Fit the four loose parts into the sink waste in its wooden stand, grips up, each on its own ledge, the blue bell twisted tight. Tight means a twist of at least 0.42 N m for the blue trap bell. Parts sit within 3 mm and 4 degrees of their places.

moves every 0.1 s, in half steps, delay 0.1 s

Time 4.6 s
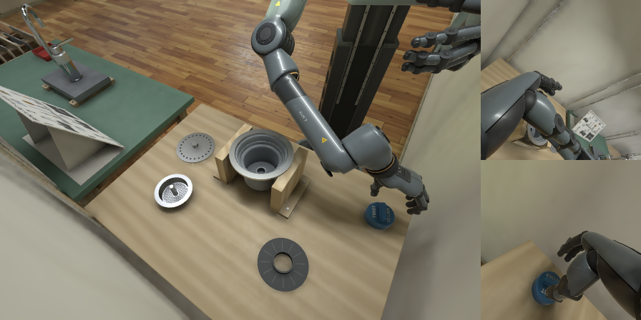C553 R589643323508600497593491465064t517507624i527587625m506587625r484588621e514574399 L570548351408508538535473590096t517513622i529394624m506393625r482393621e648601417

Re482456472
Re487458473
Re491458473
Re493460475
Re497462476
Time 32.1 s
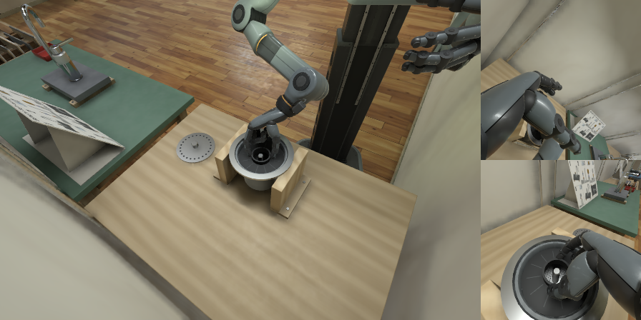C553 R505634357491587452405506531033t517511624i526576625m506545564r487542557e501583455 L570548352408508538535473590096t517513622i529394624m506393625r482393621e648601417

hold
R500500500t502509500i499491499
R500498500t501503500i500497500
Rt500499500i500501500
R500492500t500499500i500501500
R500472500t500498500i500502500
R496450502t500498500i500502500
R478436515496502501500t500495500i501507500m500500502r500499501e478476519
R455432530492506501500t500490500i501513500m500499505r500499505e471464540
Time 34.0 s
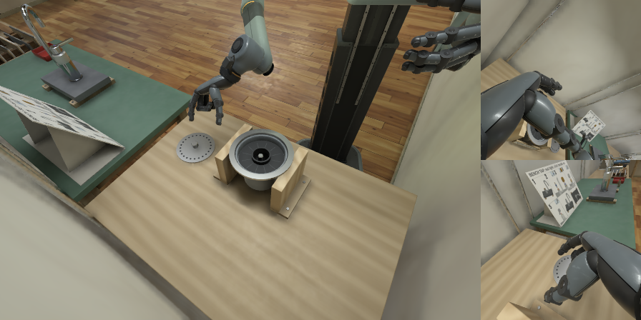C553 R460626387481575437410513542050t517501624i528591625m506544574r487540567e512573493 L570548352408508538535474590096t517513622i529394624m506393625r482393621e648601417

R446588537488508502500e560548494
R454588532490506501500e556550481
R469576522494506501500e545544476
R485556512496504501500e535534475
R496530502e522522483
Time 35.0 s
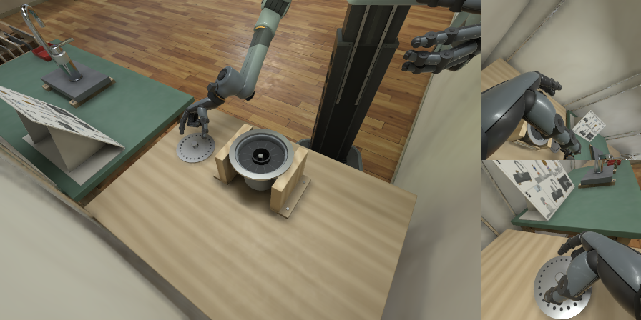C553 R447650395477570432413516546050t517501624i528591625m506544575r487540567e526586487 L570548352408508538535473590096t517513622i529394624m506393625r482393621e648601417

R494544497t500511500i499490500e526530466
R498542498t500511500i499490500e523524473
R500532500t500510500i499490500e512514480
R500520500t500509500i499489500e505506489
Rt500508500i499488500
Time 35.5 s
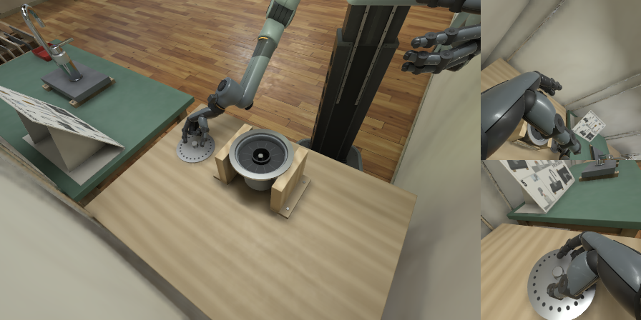C553 R446660395477570432413516546030t517514624i526578625m506544575r487540567e530591481 L570548351408508538535473590096t517513622i529394624m506393625r482393621e648601417

Rt500507500i499486500
R500500500t500509500i499488500
Rt500510500
Ri500497499
Rt500502499i499494498r500500499
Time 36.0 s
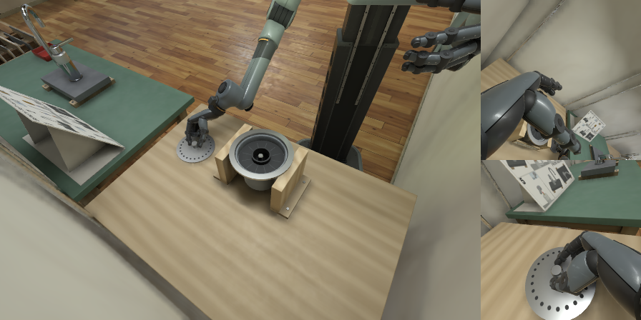C553 R446661395477570432413516546011t517526624i525562626m506544575r487540567e530591481 L570548351408508538535473590096t517513622i529394624m506393625r482393621e648601417

Rt501505498i499489496m500500497r500500497
R500494500t501508497i499485495
R502472498t501510497i499488496m500500497r500500497
R507446495t502513497i499488496m500500497r500500497
R521422489498498500500m500500497r500500497e492478535
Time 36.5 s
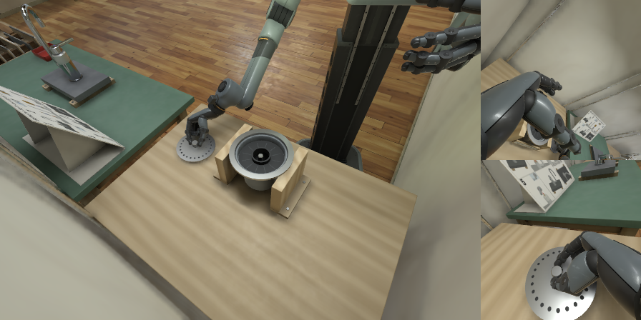C553 R446657394477570432413516546010t516525623i525559624m506544571r487540563e530590483 L570548351408508538535473590096t517513622i529394624m506393625r482393621e648601417

R532406482498496500500m500500497r500500497e491474537
R541402475500496500500m500500497r500500497e494478529
R547404470502496500500e495484521
R550408467500494500500m500500497r500501497e494488513
R554412465500494500500e495492507
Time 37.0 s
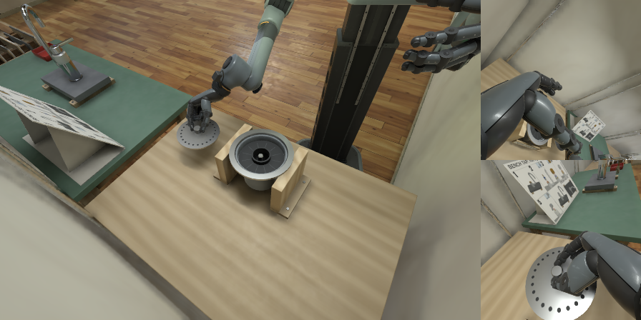C553 R456633388479570431411516543009t516526623i525559625m506544567r487540559e528585491 L570548352408508538535473590096t517513622i529394624m506393625r482393621e648601417

R563428458500494500500e497502494
R576450450500494500500m500501498r500501499e502514482
R586474445500494500500e509524473
R591488442500494500500e514528464
R593496440500494500500e517530460
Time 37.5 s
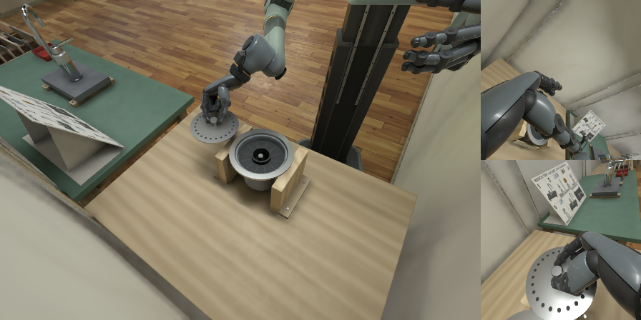C553 R476619376483570430409516538010t516526623i525559625m506545564r487542557e529589485 L570548352408508538535473590096t517513622i529394624m506393625r482393621e648601417

R591500440498494500500e517528456
R589502442498494500500e518528451
R588502445500494498500e520526451
R569506457e517520460
R547508472500498500500e511512472
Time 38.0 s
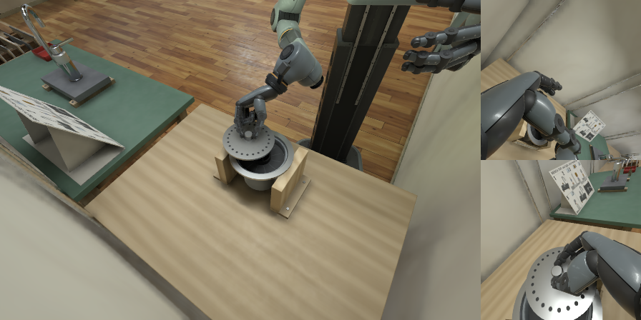C553 R501619360486569429407516534010t516526623i525559625m506545564r487542557e534596473 L570548351408508538535473590096t517513622i529394624m506393625r482393621e648601417

R524506485
hold
hold
R498500502
Rt504512497r500501500
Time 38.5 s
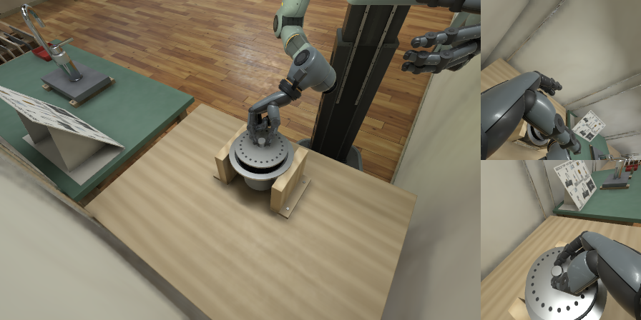C553 R505620357486569429407516534010t516526623i525559625m506545564r487542557e535597471 L570548352408508538535473590096t517513622i529394624m506393625r482393621e648601417

hold
R500508500500500498500
R498520502499500494500
R497528504499500494500
R498528502
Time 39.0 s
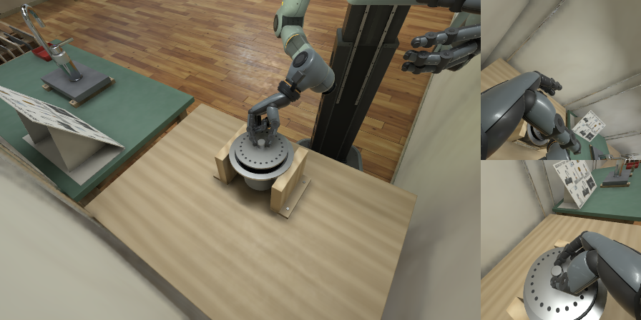C553 R505623358488569429408518534010t517526623i525559625m506545564r486543557e536596472 L570548351408508538535473590096t517513622i529394624m506393625r482393621e648601417

R500524502500500498500
R500518502
R500510500
hold
hold
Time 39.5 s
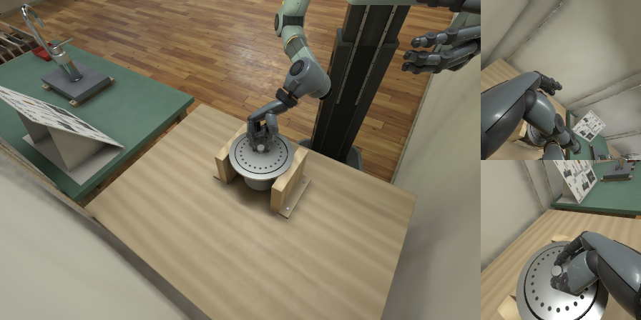C553 R505628358489569429408519534010t517526623i525559625m506545564r486543557e536596472 L570548352408508538535474590096t517513622i529394624m506393625r482393621e648601417

hold
Rt501506499i499494498
R500500500t501500500i500499500
Rt500499500i500501500
R500494500t500498500i500502500
R500478500500500502500t500498500i500502500
R502456500499500506500t500497500i500502500e492500497
R504428498498500512500t500493500i501511500m500499504r500499504e489500493
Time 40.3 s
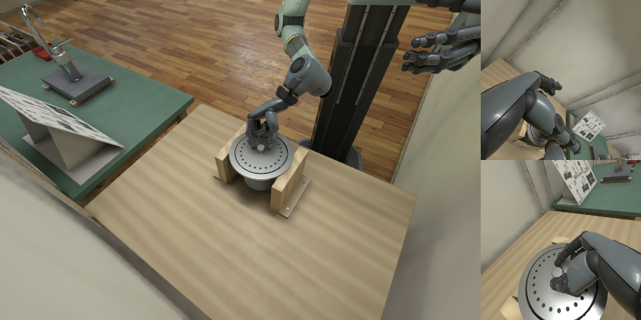C553 R505623358487569429407518533015t517522623i525562625m506545564r486543557e536596472 L570548351408508538535473590096t517513622i529394624m506393625r482393621e648601417

R503410496495500521500t500488500i501516500m500499507r500499505e491502489
R505404495495500525500t500484500i502520500m500498507r500499505e490502485
R505408495495500523500t500482500i502519500m500500506r500499505e488504481
R503428496496500517500t500486500i501515500m500500505r500499504e490504481
R503454496497500510500t500493500r500499504e494502485
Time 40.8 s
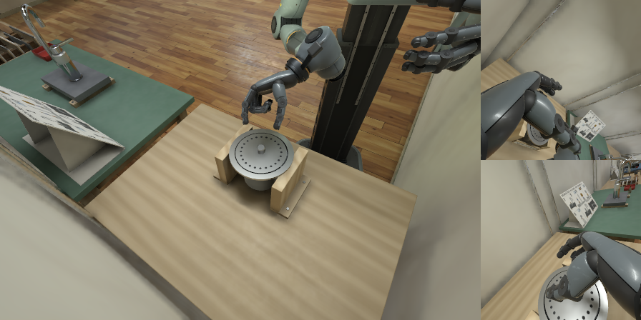C553 R505599357475563426406502533048t516502624i527588625m506543573r487541564e533597468 L570548352408508538535473590096t517513622i529394624m506393625r482393621e648601417

R502476498t500499500
hold
hold
hold
hold
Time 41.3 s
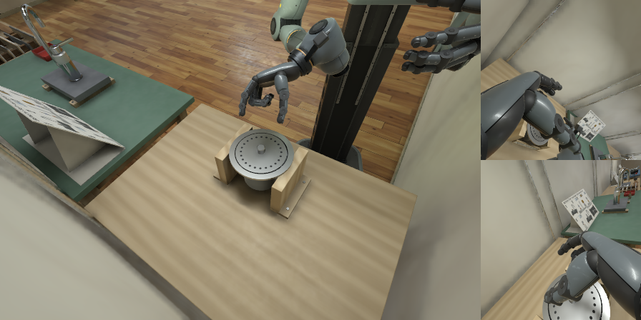C553 R506596357474562426406500533051t516500624i528592625m506543575r487541566e533597467 L570548352408508538535473590096t517513622i529394624m506393625r482393621e648601417

hold
hold
hold
hold
hold
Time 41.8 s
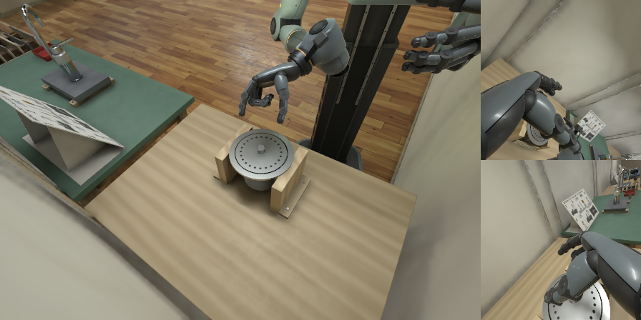C553 R506596357474562426406500533050t516500624i528592625m506543575r487541566e533597467 L570548352408508538535473590096t517513622i529394624m506393625r482393621e648601417

done
